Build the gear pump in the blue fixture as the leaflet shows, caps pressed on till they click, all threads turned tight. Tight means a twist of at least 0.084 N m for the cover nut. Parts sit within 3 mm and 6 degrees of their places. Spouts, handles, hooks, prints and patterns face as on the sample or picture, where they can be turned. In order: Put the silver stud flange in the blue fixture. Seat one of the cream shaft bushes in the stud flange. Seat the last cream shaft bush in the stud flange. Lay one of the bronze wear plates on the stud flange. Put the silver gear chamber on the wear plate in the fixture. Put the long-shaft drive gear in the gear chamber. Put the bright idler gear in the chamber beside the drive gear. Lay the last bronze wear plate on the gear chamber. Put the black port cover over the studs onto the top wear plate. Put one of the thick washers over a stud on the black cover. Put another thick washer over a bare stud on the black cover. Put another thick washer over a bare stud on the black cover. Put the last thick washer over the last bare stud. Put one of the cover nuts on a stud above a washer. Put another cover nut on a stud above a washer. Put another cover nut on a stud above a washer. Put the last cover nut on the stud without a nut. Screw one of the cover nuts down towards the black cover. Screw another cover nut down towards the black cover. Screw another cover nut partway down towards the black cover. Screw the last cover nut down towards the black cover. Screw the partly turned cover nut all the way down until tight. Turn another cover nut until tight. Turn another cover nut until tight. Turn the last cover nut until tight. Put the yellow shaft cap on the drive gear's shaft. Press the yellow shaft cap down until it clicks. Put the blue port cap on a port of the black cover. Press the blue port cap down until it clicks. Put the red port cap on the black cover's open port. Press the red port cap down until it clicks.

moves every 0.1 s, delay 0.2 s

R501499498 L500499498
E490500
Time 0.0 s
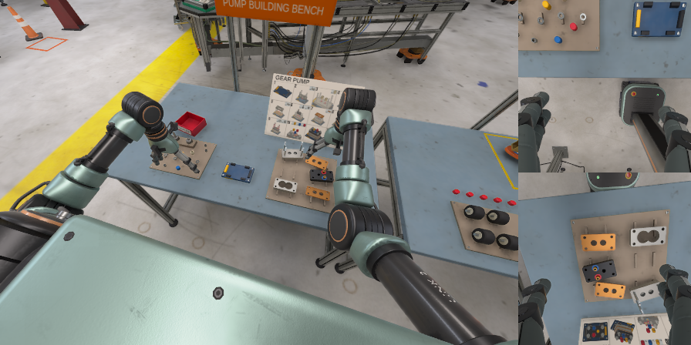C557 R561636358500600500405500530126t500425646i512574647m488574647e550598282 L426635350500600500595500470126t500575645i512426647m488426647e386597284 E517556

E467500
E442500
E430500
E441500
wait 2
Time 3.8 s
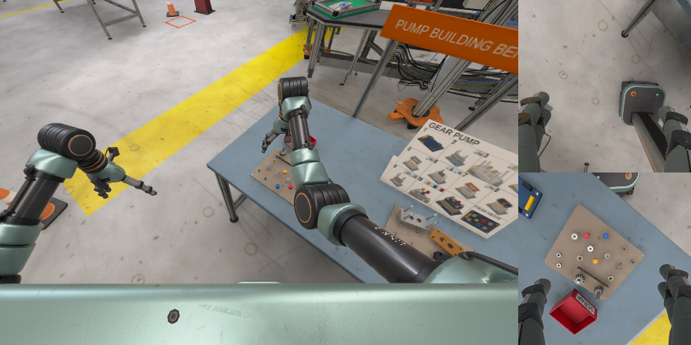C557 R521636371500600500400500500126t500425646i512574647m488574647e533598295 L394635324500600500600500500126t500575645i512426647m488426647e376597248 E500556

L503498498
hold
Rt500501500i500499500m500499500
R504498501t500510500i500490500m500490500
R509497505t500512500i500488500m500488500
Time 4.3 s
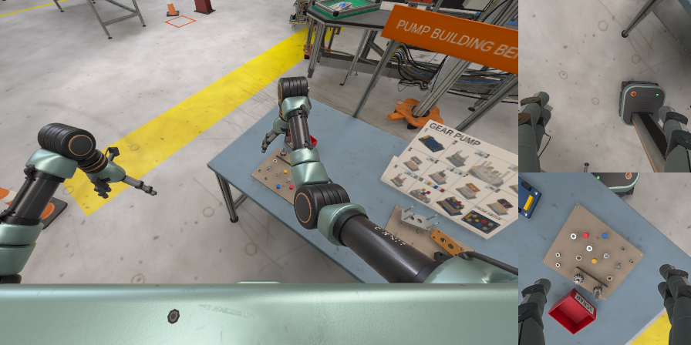C557 R521636371500600500400500500126t500425646i512573647m488573647e533598295 L394635323500600500600500500126t500575645i512426647m488426647e376597248 E500556

R521495510t500511499i500489499m500489499
R533493515t500508499i500490499m500490499
R547491518t500506500i500489500m500489500
R557492517t500506500i500488500m500488500
R562495511500505500500t500506500i500487500m500487500
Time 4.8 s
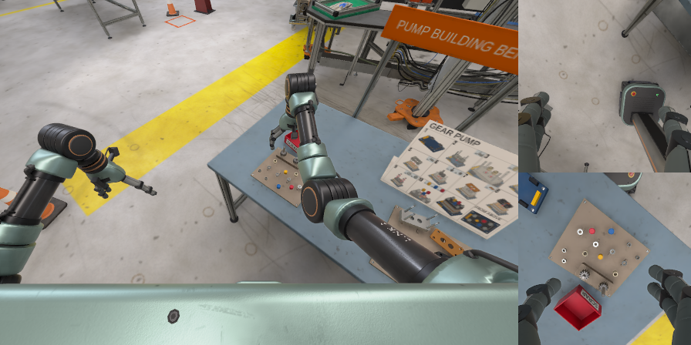C557 R534633377500600500400500500098t500441645i512556646m488556646e543595301 L394635323500600500600500500126t500575645i512426647m488426647e376597248 E500556

R566496504500512500500t500507500i500488500m500488500
R565500494500521500500t500508500i500495500m500495500
R563503485501528500500t500508500i500495500m500495500
R561507477501532500500t500509500
R559509471500532500500t500498500i500499500m500499500
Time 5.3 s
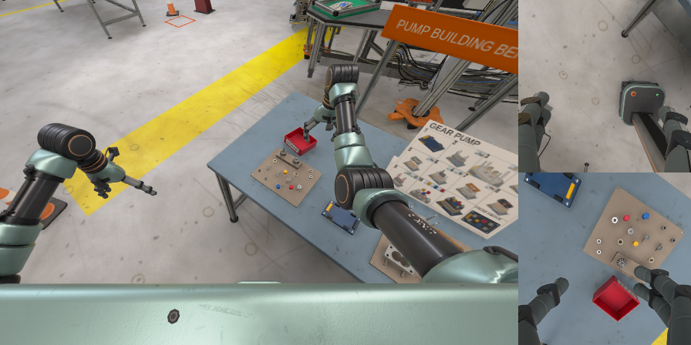C557 R565633378500600500403500526074t500451646i512542647m488542647e563596301 L394635323500600500600500500126t500575645i512426647m488426647e376596248 E500556

R555510467500530500500t500508499i500491499m500491499
R555511464500530500500t500503500i500499500m500499500
R552512463500528500500t500505500
R552512463499528500500t500502500
R553512463499529500500
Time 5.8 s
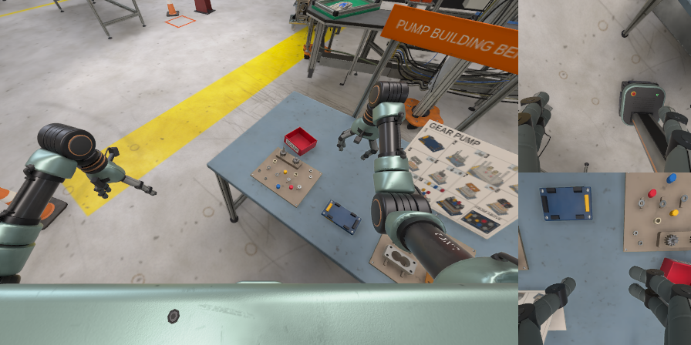C557 R593638362500600500430500572063t500458645i512538646m488538646e585605287 L394635323500600500600500500126t500575645i512426647m488426647e376596248 E500556

R554512463500530500500
R553512462500529500500
R553512462500529500500
R553512462500529500500
R553512463500529500500
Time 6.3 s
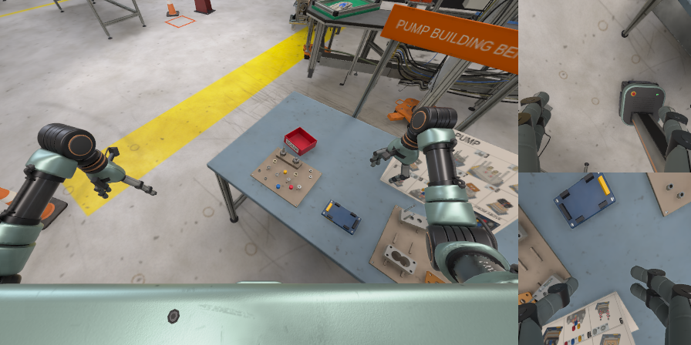C557 R617644346500600500469500595063t500459645i512539646m488539646e609602266 L394635324500600500600500500126t500575645i512426647m488426647e376597249 E500556

R552511463500529500500
R552511463500529500500 L499499499
R547511466500526500500
R542509470500523500500
R530506478500517500500
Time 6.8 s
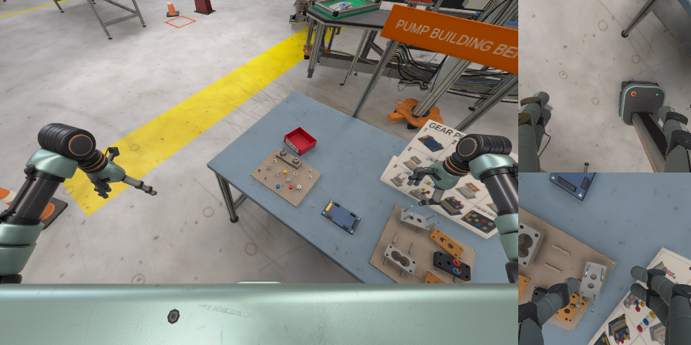C557 R644651327500600500520500598063t500459645i512539646m488539646e627588249 L394635324500600500600500500126t500575645i512426647m488426647e376597249 E500556

R520504485500511500500
R509502492500506500500
hold
hold
hold
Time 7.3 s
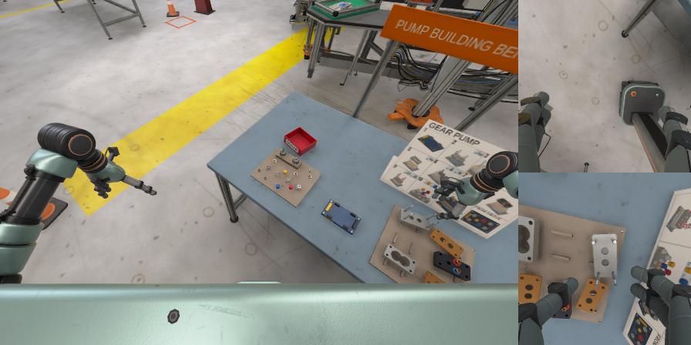C557 R656654319500600500542501591063t500459645i512539646m488539646e630582245 L394635324500600500600500500126t500575645i512426647m488426647e376597249 E500556

hold
R500499499
R500500499
R499505499
R499512499
R499522499
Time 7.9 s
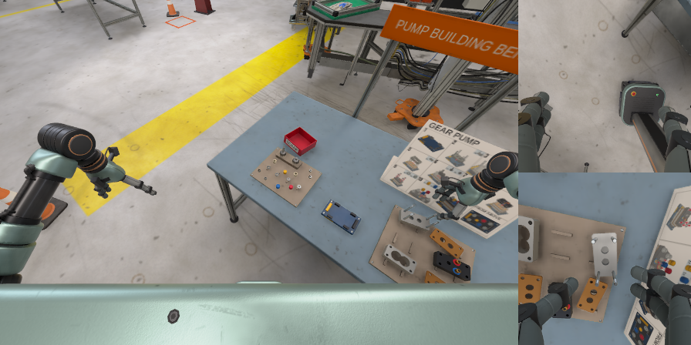C557 R656655320500600500542501591063t500459645i512539646m488539646e629583246 L394635324500600500600500500126t500575645i512426647m488426647e376597249 E500556

R500526499
R499523499
R500514499
R499506499
hold
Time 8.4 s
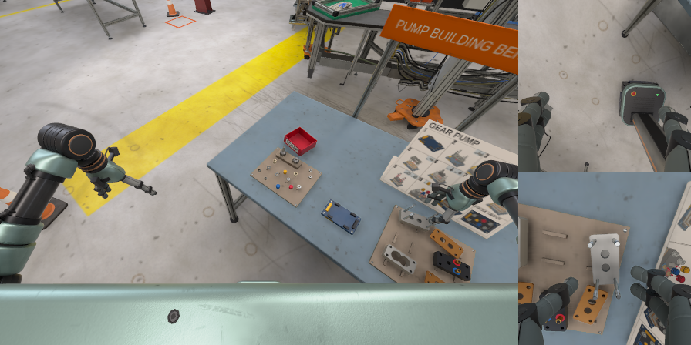C557 R656665319499600500542501591063t500459645i512539646m488539646e625591248 L394635324500600500600500500126t500575645i512426647m488426647e376597249 E500556

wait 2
R500499499
hold
R500503499
R500509499
R500520500501500500500
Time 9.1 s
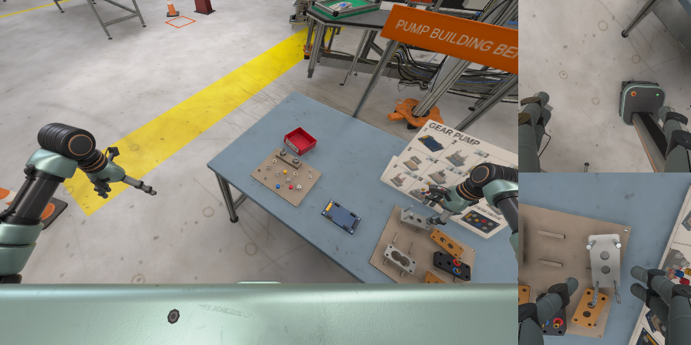C557 R656666320500600500542501591063t500459645i512539646m488539646e624592248 L394635324500600500600500500126t500575645i512426647m488426647e376597249 E500556

R500530500
R499534500
R499532499
R500524499
R500517499
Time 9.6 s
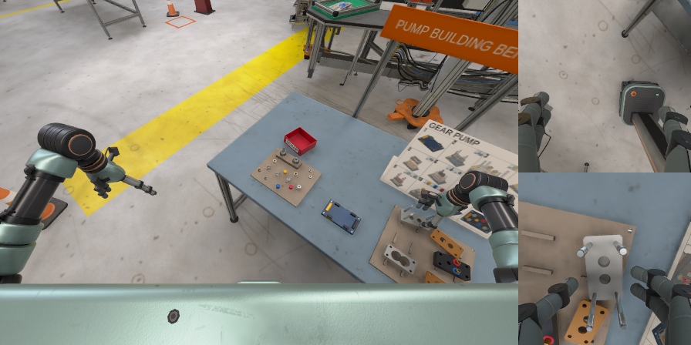C557 R656679320499600500542500591063t500459645i512539646m488539646e618599254 L394635324500600500600500500126t500575645i512426647m488426647e376597249 E500556

R500508499
R499503498
hold
Rt500502500i500498500m500498500
Rt500505500i500495500m500495500
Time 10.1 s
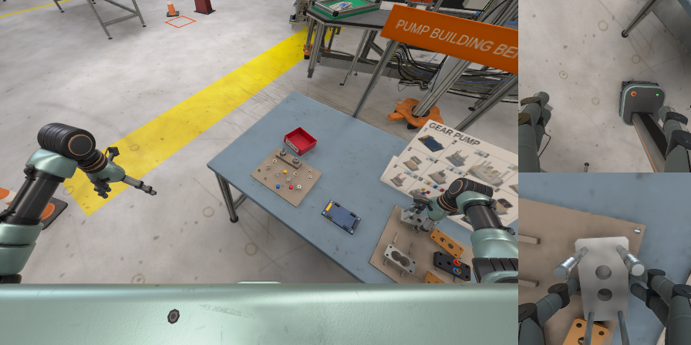C557 R656686320500600500542500591063t500459645i512539646m488539646e616601256 L394635324500600500600500500126t500575645i512426647m488426647e376597249 E500556

hold
Rt500505500i500495500m500495500
Rt500505500i500495500m500495500
Rt500501500i500499500m500499500
Rt500509499i500493499m500493499
Rt500522494i500484496m500484496
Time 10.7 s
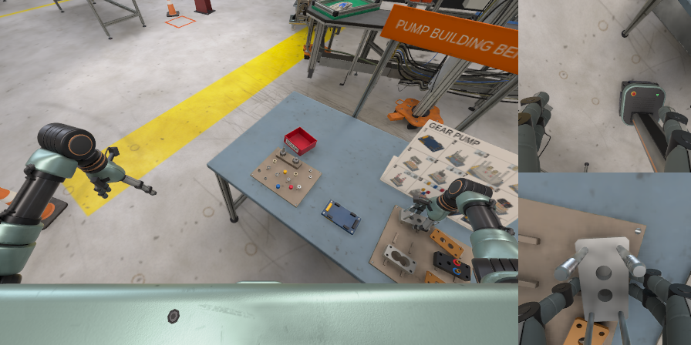C557 R656686320500600500542500591050t500466645i512533646m488533646e616601256 L394635324500600500600500500126t500575645i512426647m488426647e376597249 E500556

Rt500533488i500474493m500474493
Rt500533488i500474493m500474493
Rt500533487i500472492m500472492
hold
hold
Rt500533488
hold
R499497499
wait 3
R500490498
